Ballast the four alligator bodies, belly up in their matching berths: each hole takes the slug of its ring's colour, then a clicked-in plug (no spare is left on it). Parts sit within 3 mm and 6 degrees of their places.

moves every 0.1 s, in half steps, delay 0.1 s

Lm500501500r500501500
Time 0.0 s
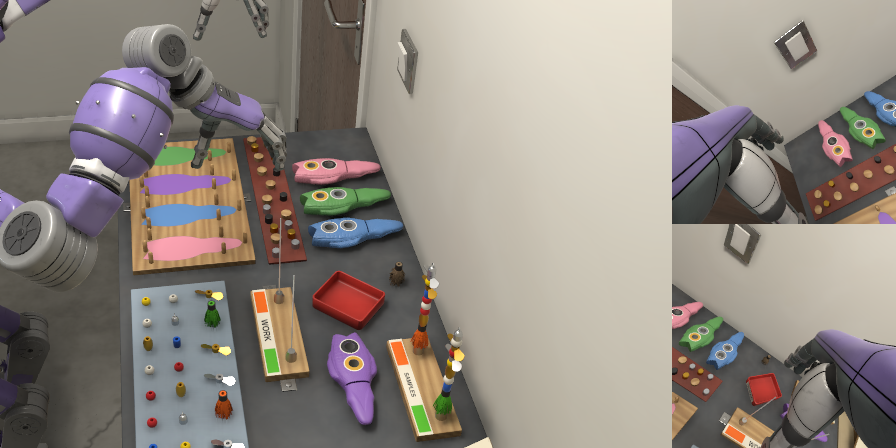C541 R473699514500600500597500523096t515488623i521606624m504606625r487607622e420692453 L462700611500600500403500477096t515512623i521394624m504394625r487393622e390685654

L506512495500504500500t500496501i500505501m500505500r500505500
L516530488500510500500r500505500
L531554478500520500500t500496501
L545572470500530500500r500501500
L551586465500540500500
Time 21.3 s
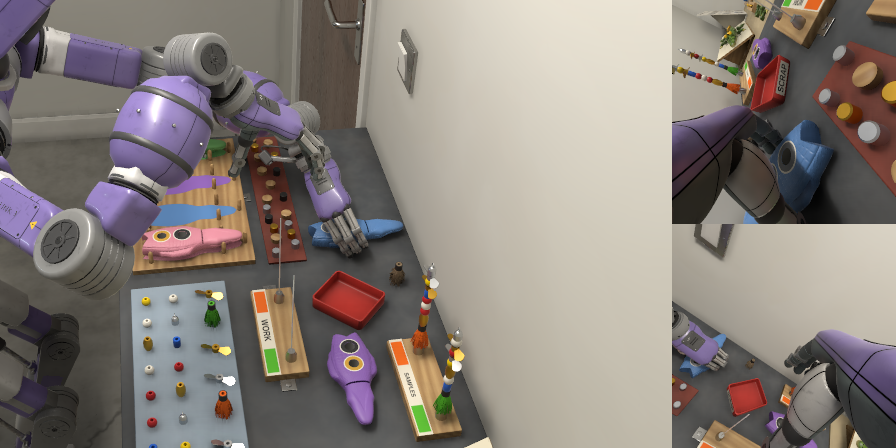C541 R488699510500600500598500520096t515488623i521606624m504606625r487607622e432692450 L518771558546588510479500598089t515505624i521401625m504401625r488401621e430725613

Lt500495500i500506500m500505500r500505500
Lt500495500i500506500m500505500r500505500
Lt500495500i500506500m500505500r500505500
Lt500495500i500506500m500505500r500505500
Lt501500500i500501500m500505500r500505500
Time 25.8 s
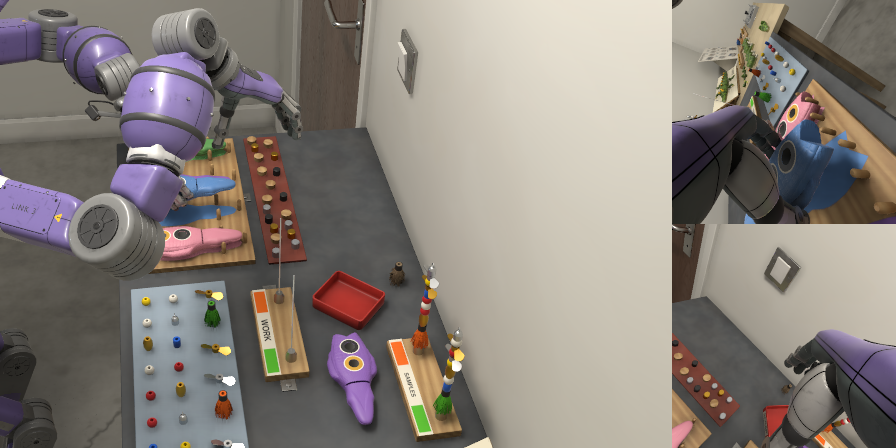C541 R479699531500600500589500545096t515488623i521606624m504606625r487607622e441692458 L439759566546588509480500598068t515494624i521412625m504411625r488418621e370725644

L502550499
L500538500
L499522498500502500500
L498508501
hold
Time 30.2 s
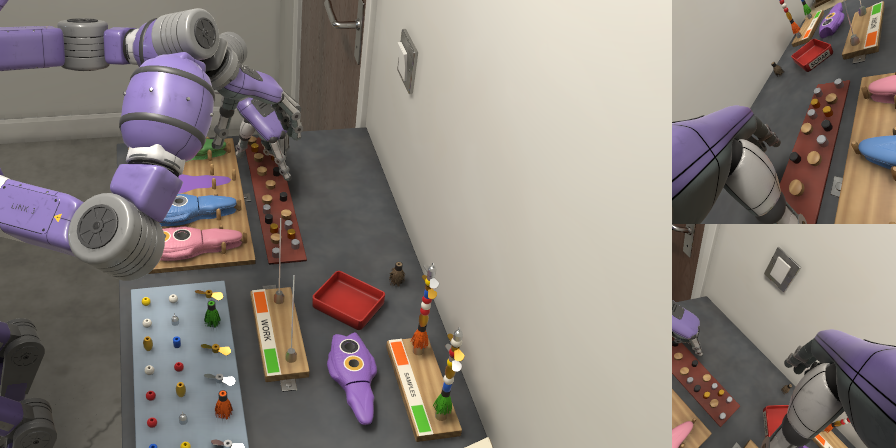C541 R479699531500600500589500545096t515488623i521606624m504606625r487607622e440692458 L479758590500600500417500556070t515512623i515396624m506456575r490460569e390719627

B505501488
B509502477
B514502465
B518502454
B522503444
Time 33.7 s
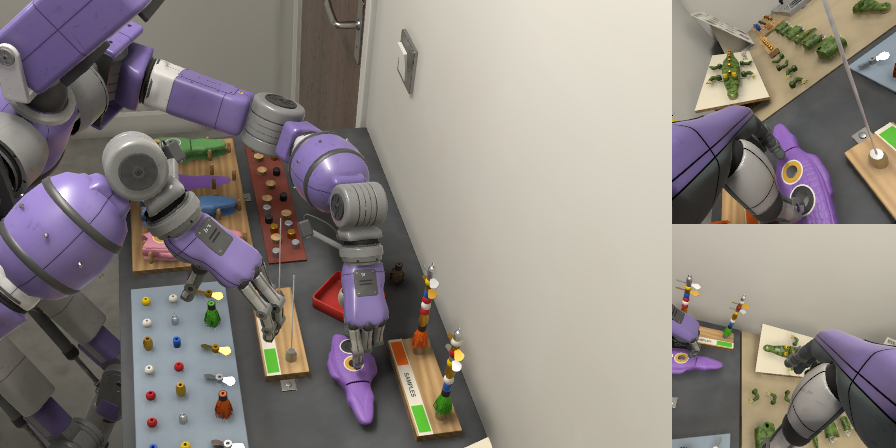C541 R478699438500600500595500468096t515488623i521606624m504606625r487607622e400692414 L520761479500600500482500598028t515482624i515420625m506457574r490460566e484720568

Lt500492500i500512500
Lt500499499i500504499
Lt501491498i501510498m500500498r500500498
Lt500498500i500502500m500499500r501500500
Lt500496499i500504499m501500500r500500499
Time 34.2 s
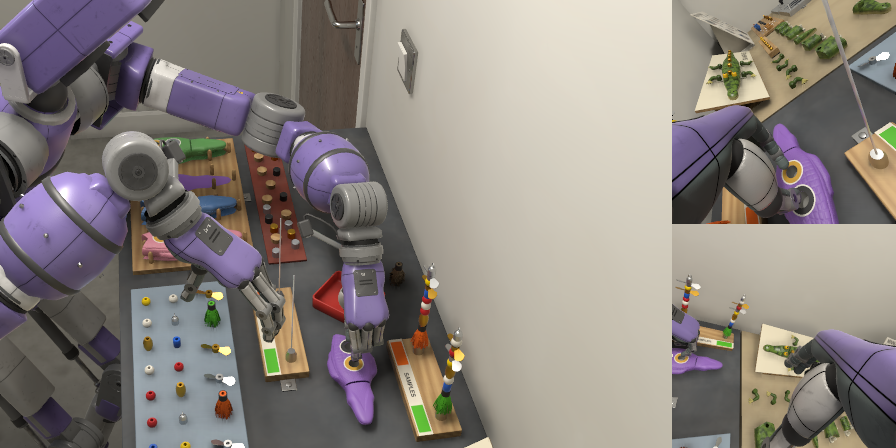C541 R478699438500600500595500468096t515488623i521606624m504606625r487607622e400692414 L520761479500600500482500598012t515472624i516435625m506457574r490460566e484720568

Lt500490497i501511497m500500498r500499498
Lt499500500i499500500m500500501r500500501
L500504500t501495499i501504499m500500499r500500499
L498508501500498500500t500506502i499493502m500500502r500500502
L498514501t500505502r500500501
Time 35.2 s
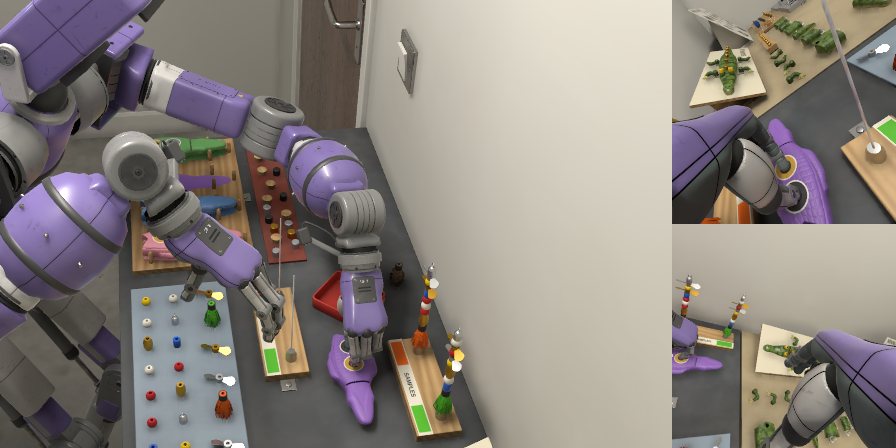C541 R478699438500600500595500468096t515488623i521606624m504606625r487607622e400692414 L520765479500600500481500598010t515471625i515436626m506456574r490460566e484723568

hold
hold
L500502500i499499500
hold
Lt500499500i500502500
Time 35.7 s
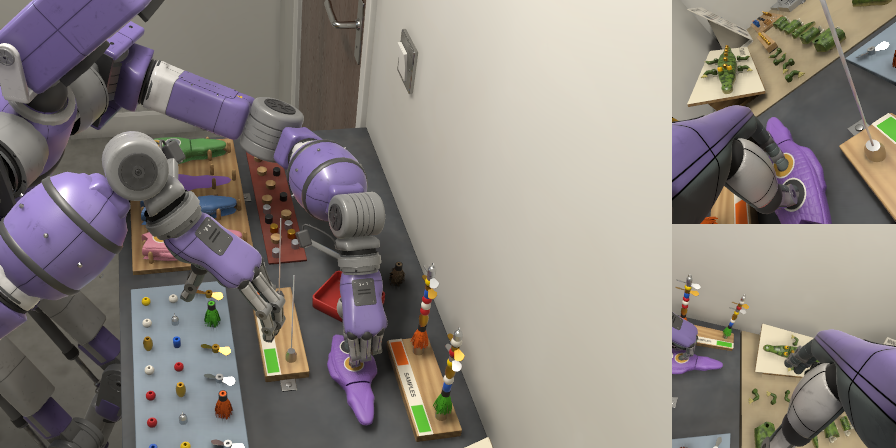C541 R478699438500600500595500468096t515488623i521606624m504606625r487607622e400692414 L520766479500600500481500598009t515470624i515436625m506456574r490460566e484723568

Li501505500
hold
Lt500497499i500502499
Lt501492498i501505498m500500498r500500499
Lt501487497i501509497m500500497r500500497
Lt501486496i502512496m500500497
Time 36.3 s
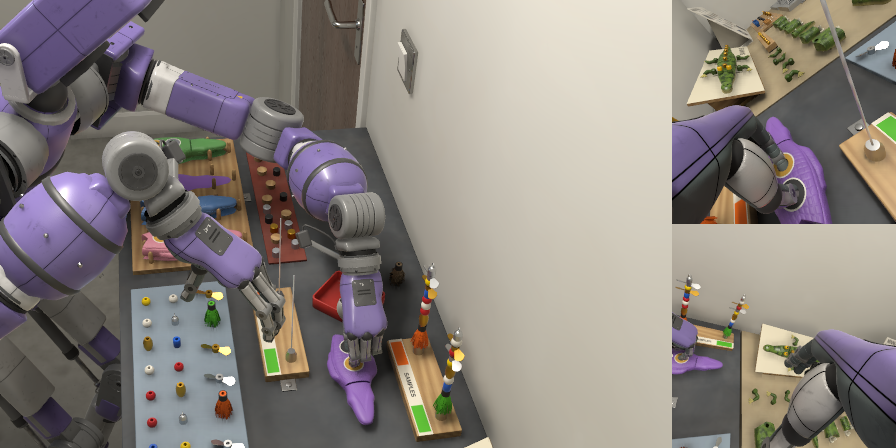C541 R478699438500600500595500468096t515488623i521606624m504606625r487607622e400692414 L520766479500600500481500598007t515469624i516439625m506456573r490460565e484723568

L500500500m500500497r500500497
L500502500i502513496m500500497r500500497
Lm500500497
L500500500t501492498i501508498m500500497r500500497
L500498500t501495499i501506499m500500497
L500492500m500500497r500499498
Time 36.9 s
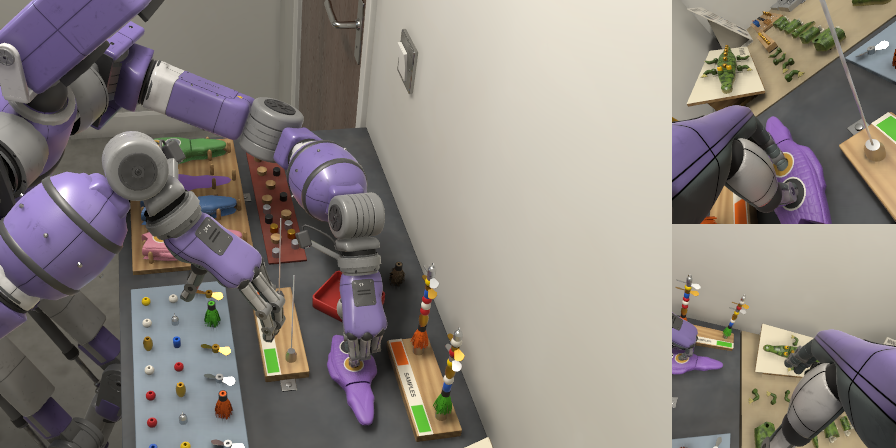C541 R478699438500600500595500468096t515488623i521606624m504606625r487607622e400692414 L520766479500600500481500598005t515468624i516439625m507456568r490460560e484723568

L500486500
L500478500r500499499
L502472499
L500464503500498500500
L494444525500484500500t500493498i500507497r500499500
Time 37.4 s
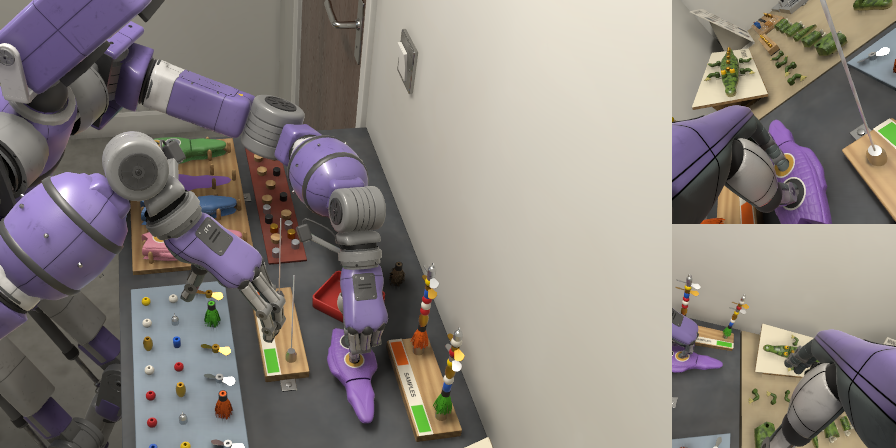C541 R478699438500600500595500468096t515488623i521606624m504606625r487607622e400692414 L520762479500600500481500598006t516468624i516438626m507456565r490458558e484722568

L486430554500466500500t501492498i501509497m500499499r500499499
L481446589500452500500t501490497i502510497m500499498e508478603
L472476611500446500500t501489497i502511497r500499498e497490619
L470494620500442503500t501488496i502512496
L470498620500438503500t501487496i502514495m500500499
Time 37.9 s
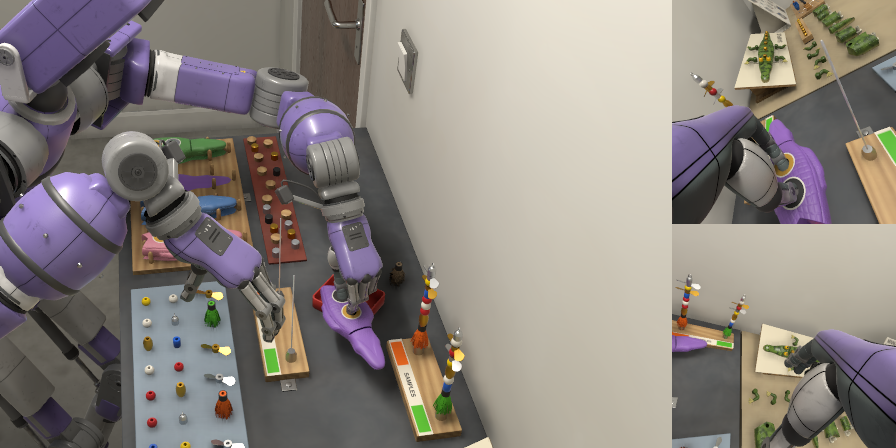C541 R478699438500600500595500468096t515488623i521606624m504606625r487607622e400692414 L517750495501600500452500588006t515468624i516438626m507455564r490457557e485717587

L471496619501436502500
L472496616501436502500
L472496616501436502500
L471498619501438502500e467488577
L471496622501442502500e461482579
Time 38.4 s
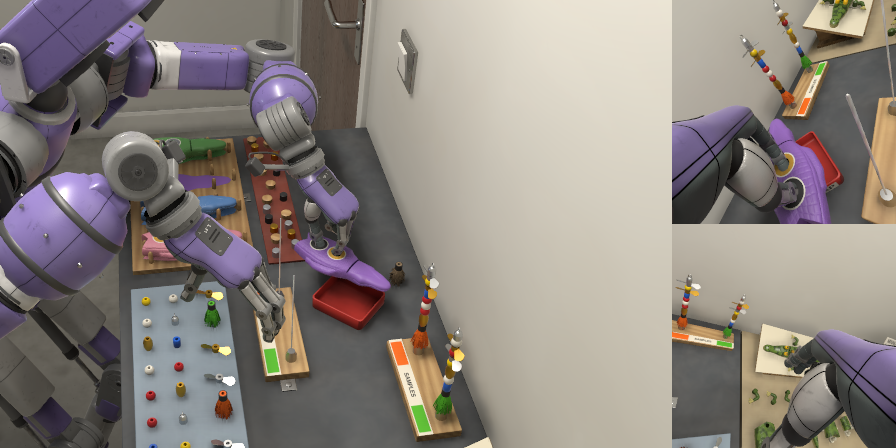C541 R478699438500600500595500468096t515488623i521606624m504606625r487607622e400692414 L509749526500600499413500549006t515468624i516439625m507455563r490457556e479717612

L471496619501448502500e455482576
L473496605501458502500
L480498584501468502500
L490498551501482502500
L496500518
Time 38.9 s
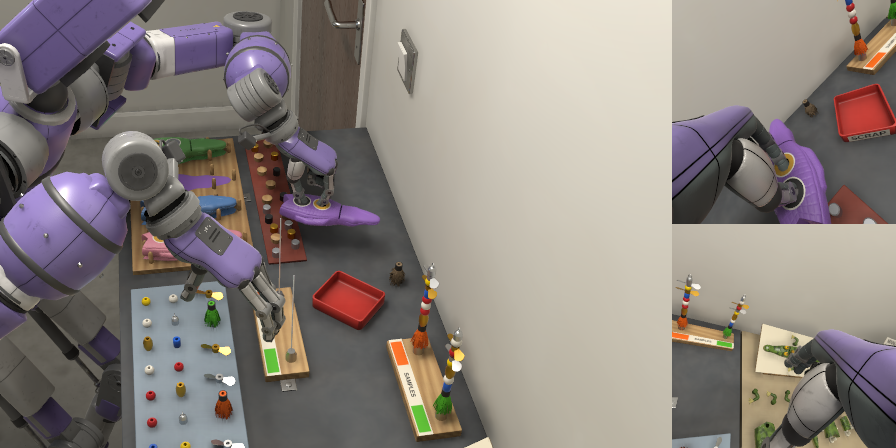C541 R478699438500600500595500468096t515488623i521606624m504606625r487607622e400692414 L502748554500600499400501509006t515468624i516439625m507455563r490457556e467713631

hold
L500500500503500500500
L500500500
hold
B499500501
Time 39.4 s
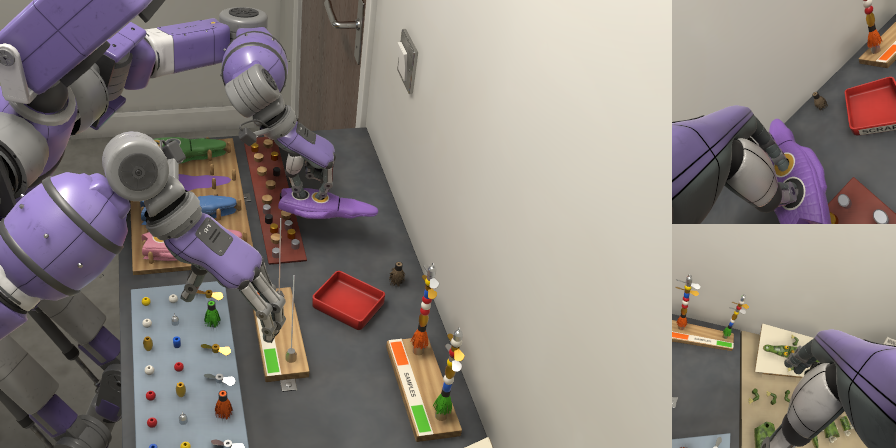C541 R478699438500600500595500468096t515488623i521606624m504606625r487607622e400692414 L501748556500600500400500506006t515468624i516439625m507455563r490457556e466713632

B493499504
B482496511
B468493520
B455490528
B445488534
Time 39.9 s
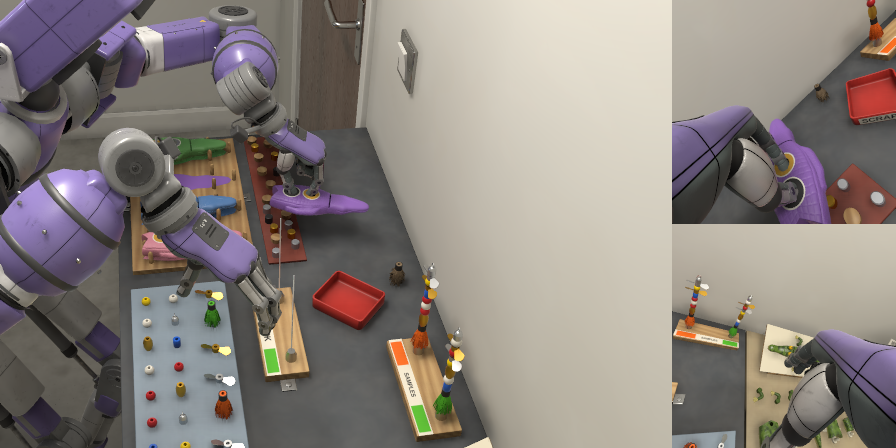C541 R476700441500600500596500470096t515488623i521606624m504606625r487607622e397692415 L495749560500600500400500504006t515468624i516439625m507455563r490457556e457713635

Lt502487496 B440486538
B436485541
B435485541
B438486539
B445488535
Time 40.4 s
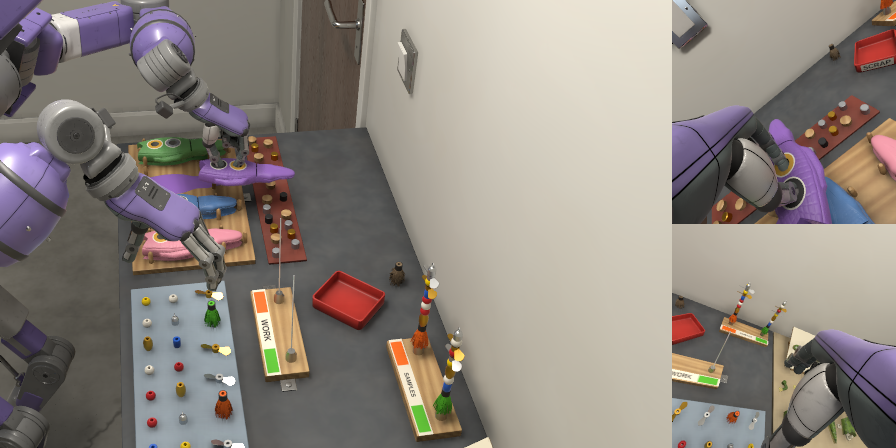C541 R455699458500600500599500484096t515488623i521606624m504606625r487607622e382692422 L459748578500600500400500490006t516468624i516439625m507455563r490457556e412713648

B454490529
B465492522
B479495514
hold
hold
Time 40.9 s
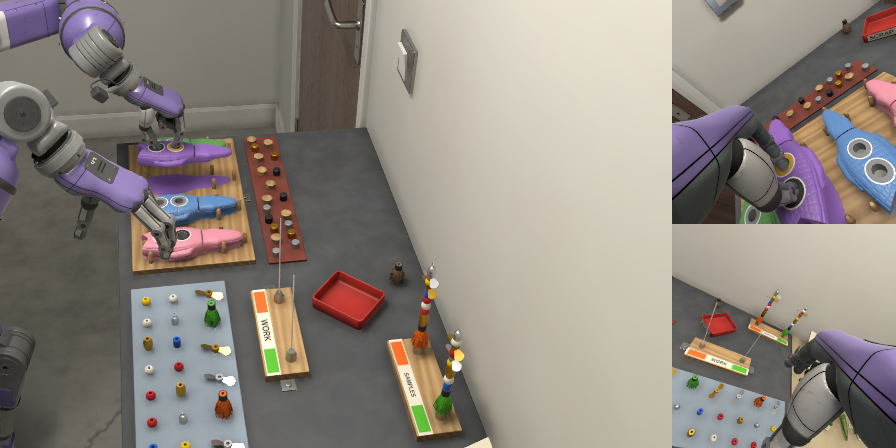C541 R440699468500600500600500493096t515488623i521606624m504606625r487607622e371692425 L432748588500600500402500481006t516468624i516439625m507455563r490457556e379713653

L506506501500500500500 B500500500
L503526500502500493500
L497548500506500488500
L498562501505500491500
L503566500
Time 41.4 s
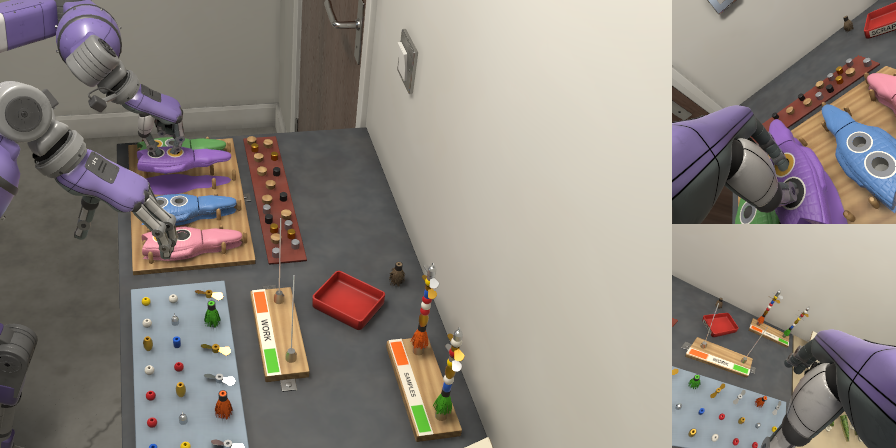C541 R440699468500600500600500493096t515488623i521606624m504606625r487607622e371692425 L432753589504600502402505480006t516468624i516439625m507455563r490457556e377715653

L501546502
L499524498
hold
hold
hold
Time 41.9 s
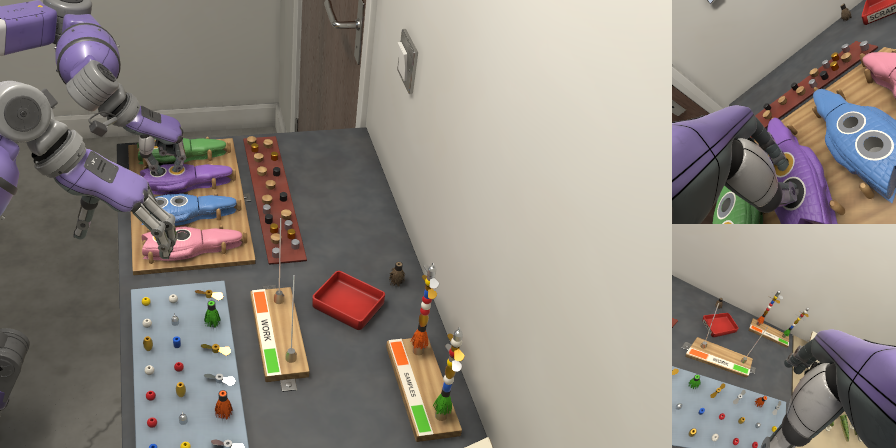C541 R440699468500600500600500493096t515488623i521606624m504606625r487607622e371692425 L432763589506600503402507480006t516468624i516439625m507455563r490457556e376719653

L500494500
L500484500
L500472500
L500466500
L500476500
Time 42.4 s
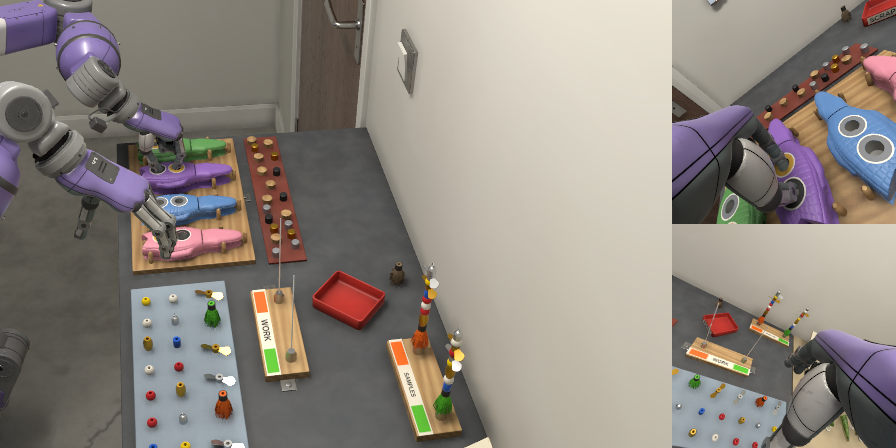C541 R440700468500600500600500493096t515488623i521606624m504606625r487607622e371692425 L432760589506600503402506480006t516468624i516439625m507455563r490457556e376718653

hold
hold
hold
L498510501
L498520501502502499500
L498524501
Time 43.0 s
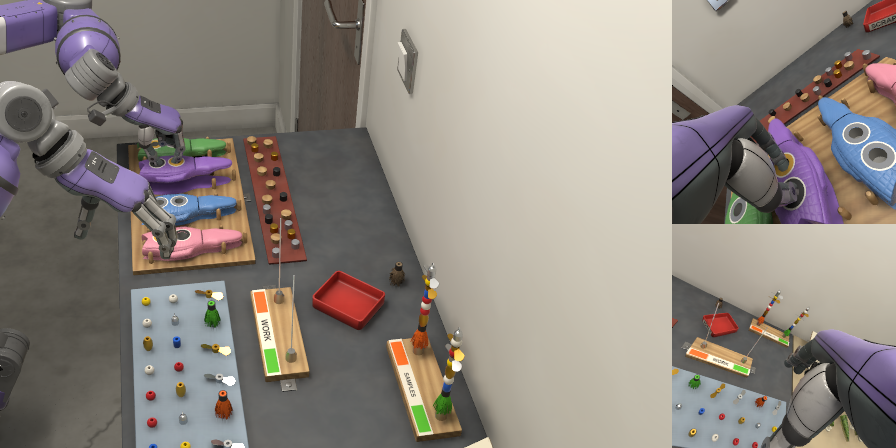C541 R440699468500600500600500493096t515488623i521606624m504606625r487607622e371692425 L432758589506600503402506480006t516468624i516439625m507455563r490457556e376718653

L500522500
L501518502
L500514500e498498501
L500508500
hold
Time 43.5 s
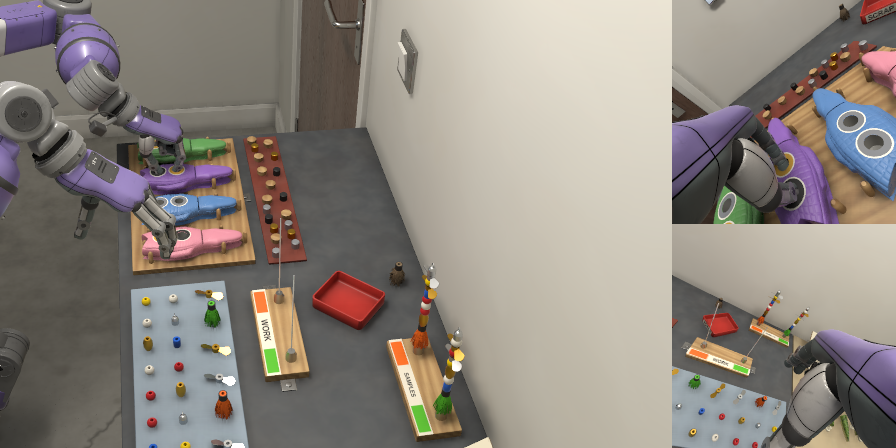C541 R440699468500600500600500494096t515488623i521606624m504606625r487607622e371692425 L432763589506600504402507481006t516468624i516439625m507455563r490457556e376719653

hold
L500496500t503486496i501513496
L500486500
L500474500
L500466500
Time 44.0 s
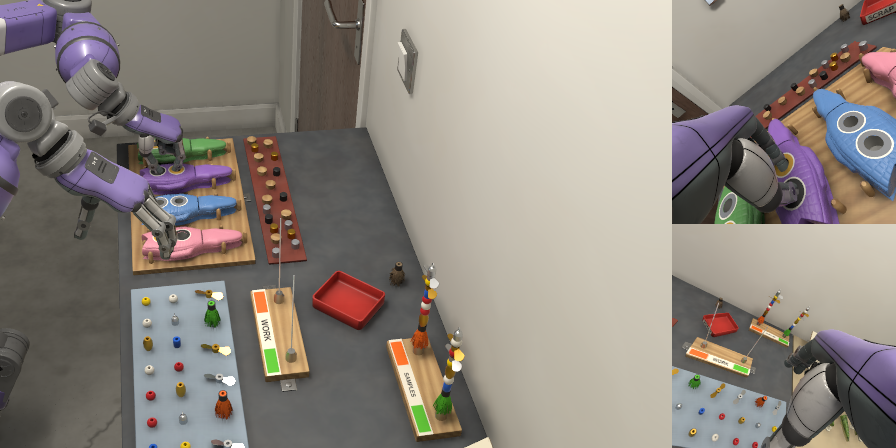C541 R440700468500600500600500493096t515488623i521606624m504606625r487607622e371692425 L432762589506600504402507481006t516468624i515439625m507455563r490457556e376718653

L500476500
L500490500
Lt500487496i502514495
hold
L500500500
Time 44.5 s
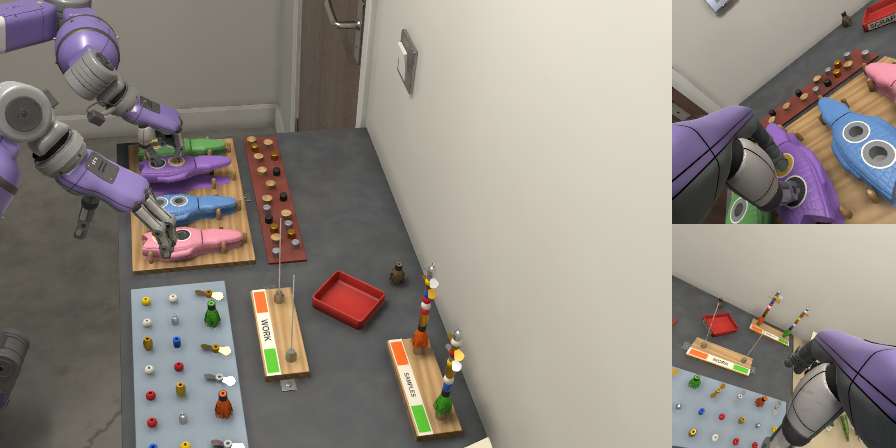C541 R440699468500600500600500493096t515488623i521606624m504606625r487607622e371692425 L432758589506600504402507481006t517467624i515439626m507455563r490457556e376717653

L500506500500510500500
L500512500500518500500
L500516503499514498500
L500516500
L500516500
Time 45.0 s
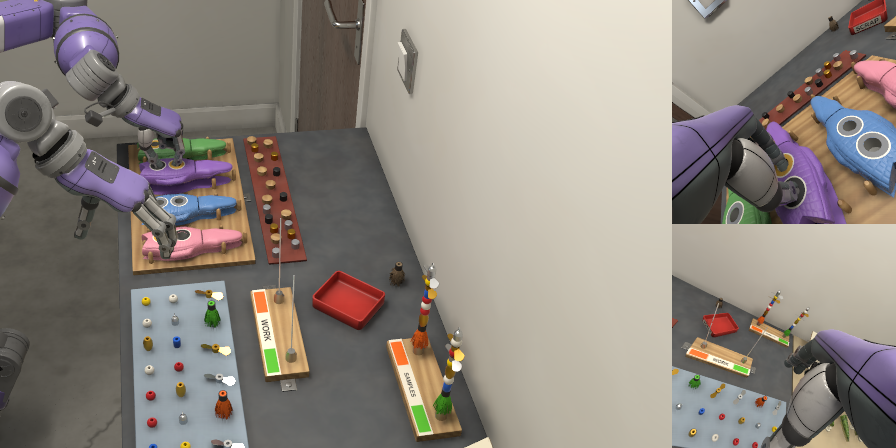C541 R440699468500600500600500494096t515488623i521606624m504606625r487607622e371692425 L432760589507600503401507490005t517467624i515439625m507455563r490457556e373717655

L502514499
L500512500
L500510500
L500508500
hold
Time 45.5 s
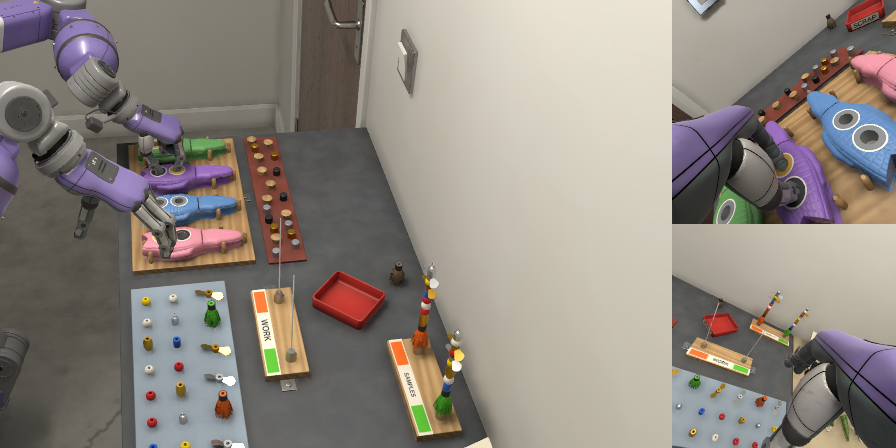C541 R440699468500600500600500493096t515488623i521606624m504606625r487607622e371692425 L432763589507600502401508490006t517468624i515439625m507455563r490457556e373718655

hold
L497504500
L494502499
hold
L497504500
Lt499487496
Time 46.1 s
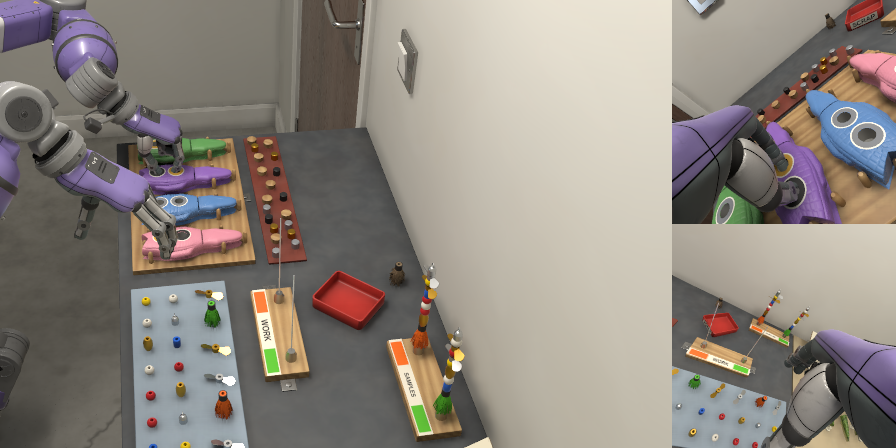C541 R440699468500600500600500493096t515488623i521606624m504606625r487607622e371692425 L432763589507600502401507490006t517467624i515439625m507455563r490457556e373718655

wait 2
Lt500491497i502511496
Lt500497499i501504499
Lt500501500i500499500
Lt500501500i500499500
L500500500t500502500i500499500
L500478500
L508458497501500502500
L538454480500498503500e544492475
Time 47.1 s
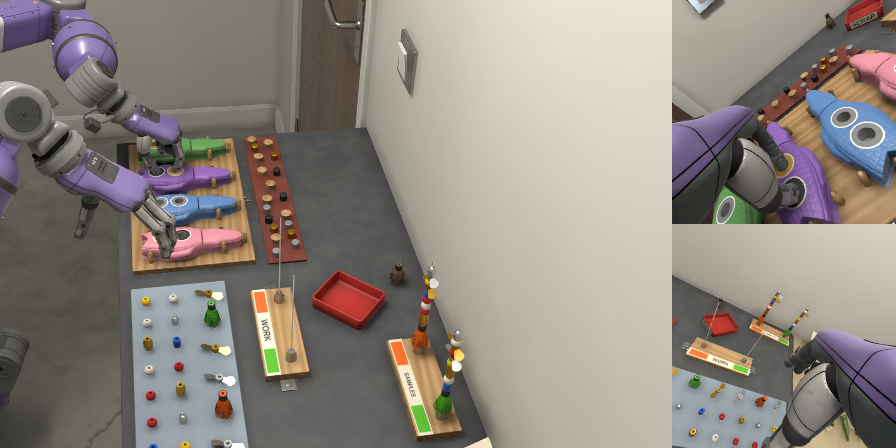C541 R440699468500600500600500493096t515488623i521606624m504606625r487607622e371692425 L432762589507600502401507490009t516470624i515437625m507455563r490457556e373717655

L572466462498496504500i500499500m500501505r500502504e573502453
L600488447498494504500t499501500m500501504r500503506e588514434
L611510441498494504500m500501507r500503507e585520420
L614520438498494504500r500501506e580520411
L614520438498494501500m499499504e572514410
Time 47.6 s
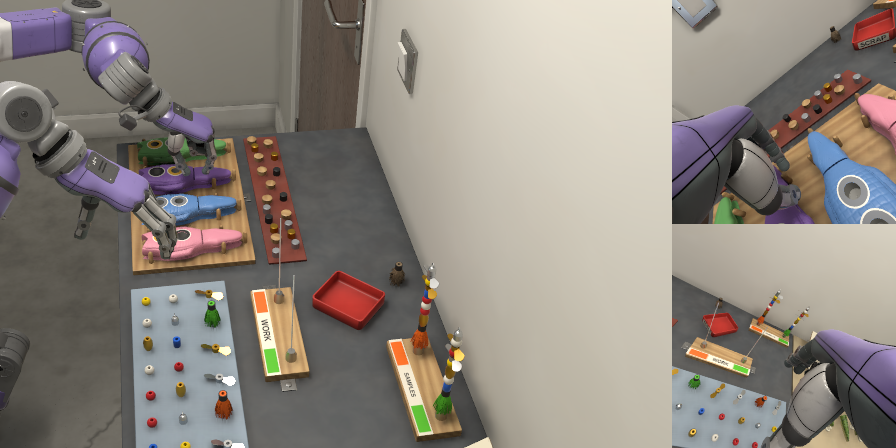C541 R440699468500600500600500493096t515488623i521606624m504606625r487607622e371692425 L450756579503600502401503486010t516471624i516435625m507456567r490460562e390719642

L614520438498494501500m499499503e567510404
L611518441498494501500m500500502r500500501e557504401
L594518449498494501500m500500502e545498411
L576514461m500500502e533498426
L544510478
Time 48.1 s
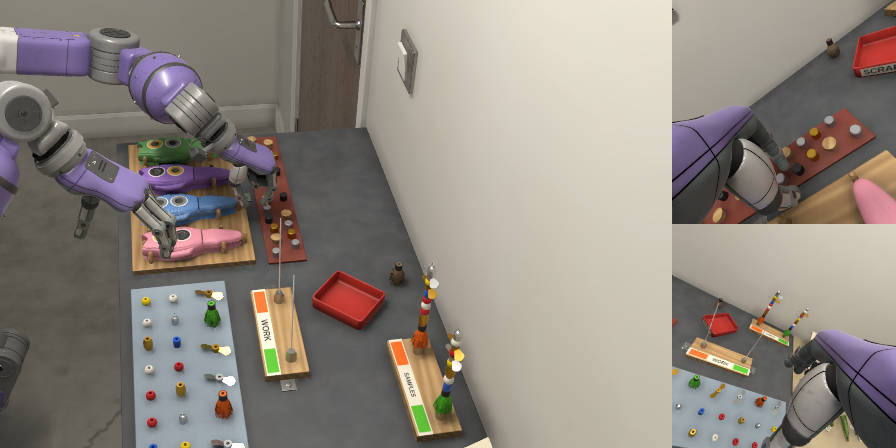C541 R440699468500600500600500493096t515488623i521606624m504606625r487607622e371692425 L478761564499600500402499481010t515471624i516435625m506456573r490460566e406720617

hold
hold
hold
hold
hold
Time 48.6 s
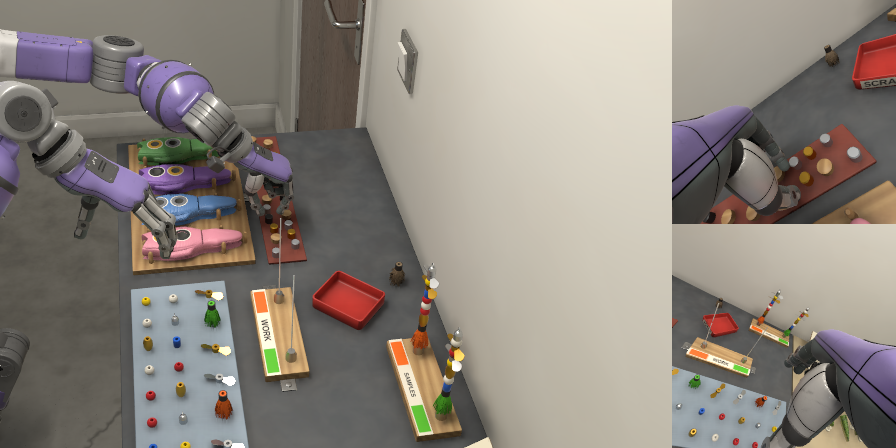C541 R440699468500600500600500493096t515488623i521606624m504606625r487607622e371692425 L484762561500600500402500480010t515471624i516435625m506456574r490460566e408720612

B499502500
B498509500
B496517499
B495524499
B494525499
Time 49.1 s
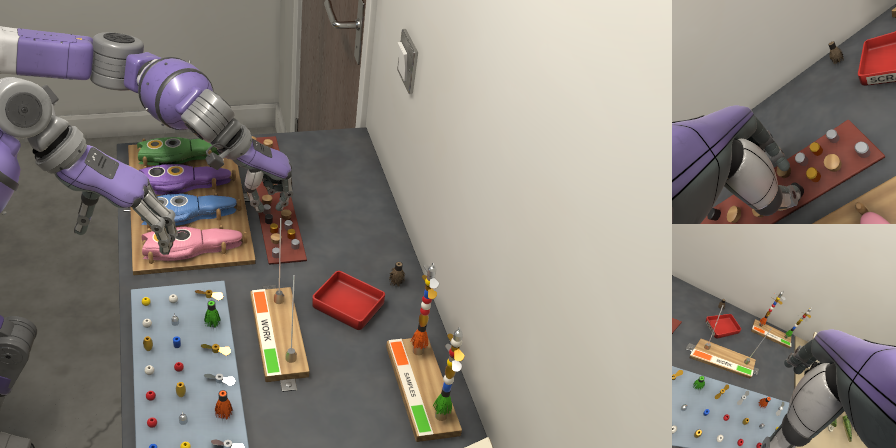C541 R439700472500600500600500493096t515488623i521606624m504606625r487607622e370692428 L483762565500600500402500480010t515471624i516435625m506456574r490460566e408720615

B495520500
B497511500
hold
hold
hold
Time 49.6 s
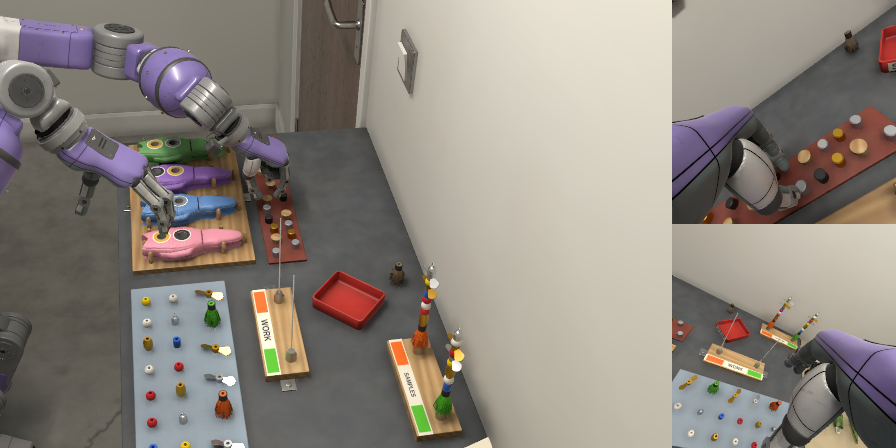C541 R438699480500600500600500493096t515488623i521606624m504606625r487607622e369692437 L482762572500600500402500480010t515471624i516435625m506456574r490460566e406720624

hold
hold
hold
hold
L499520498t500502500i500498500
L497538500
